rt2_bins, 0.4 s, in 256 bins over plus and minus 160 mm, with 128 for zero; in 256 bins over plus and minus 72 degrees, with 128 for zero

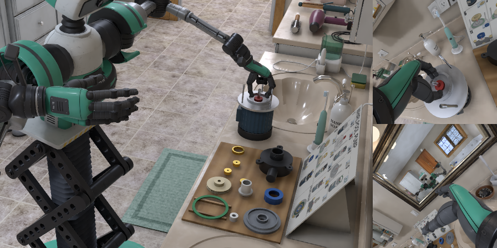R 426 -334 585, 31 95 -4, 95 -31 6, 96, tips 15 -12 123, 21 106 124, 4 106 125, -13 107 122, -28 104 102. L 405 572 167, 5 1 -100, -85 -53 -5, 40, tips 15 -19 125, 24 -75 126, 7 -75 126, -10 -40 66, -21 -39 59. Base. Camera 1015 -1106 1077, -41 75 -51, 87 50 4

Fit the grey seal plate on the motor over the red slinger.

0 128 128 128 128 128 128 0 128 128 128 128 128 128 128 128 128 128 128 128 128 128 128 135 113 179 128 128 128 139 128 128 128 128 128 128 128 128 128 128 128 128 128 128 128 128 128 128
